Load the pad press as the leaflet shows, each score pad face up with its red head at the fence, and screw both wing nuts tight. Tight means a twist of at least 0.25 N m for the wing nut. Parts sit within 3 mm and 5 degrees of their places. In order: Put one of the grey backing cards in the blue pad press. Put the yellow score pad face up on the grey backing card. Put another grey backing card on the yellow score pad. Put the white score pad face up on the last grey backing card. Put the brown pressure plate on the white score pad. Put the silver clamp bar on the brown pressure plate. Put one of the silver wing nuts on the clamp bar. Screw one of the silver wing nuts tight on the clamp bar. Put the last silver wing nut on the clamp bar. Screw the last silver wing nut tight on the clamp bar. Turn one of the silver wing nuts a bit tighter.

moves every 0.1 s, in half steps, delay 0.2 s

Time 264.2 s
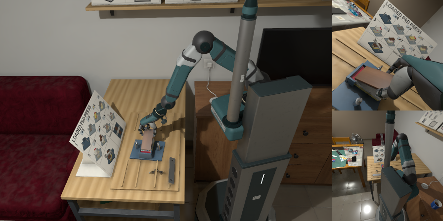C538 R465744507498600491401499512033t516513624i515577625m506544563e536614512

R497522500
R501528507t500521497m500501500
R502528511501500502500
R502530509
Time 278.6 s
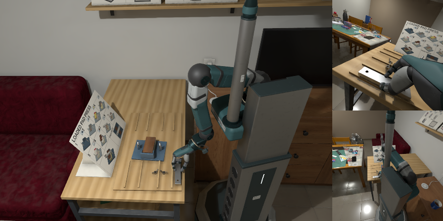C538 R506765463484590459401484504009t516530624i516564625m507544566e530636481

Rt501509497i502489497m500501498
Rt501510497i502488496
R500502500t500506498i501491497m500501500
R500500500t499498500i500499499m500499505
R500496500501502492500t499491501i500507500m500498508
R499494498501504483500t499489501i500509500m500499506
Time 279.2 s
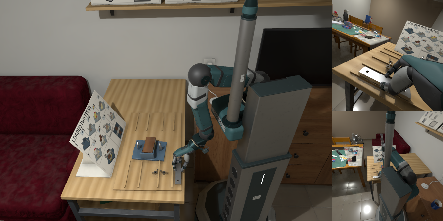C538 R506765463485590459401485504008t516531623i515565625m507545564e530636481

R497496500503506479500i499508501
R497500500503504482500m499501504
R500504500501502489500
R504506499
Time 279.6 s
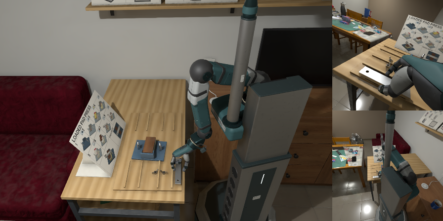C538 R507764463493592461400495506021t515522624i515572625m507543570e532631482

R508504501i500499500
R511502501
R511502501
Rt500501500
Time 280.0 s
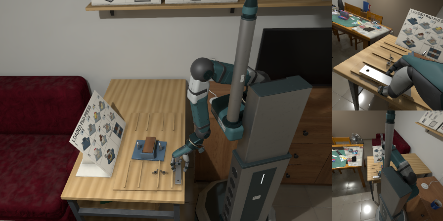C538 R507765463497592461400500507024t515520624i515575626m506543574e532630482

R500500500
R494500500
R492502499
R494506500
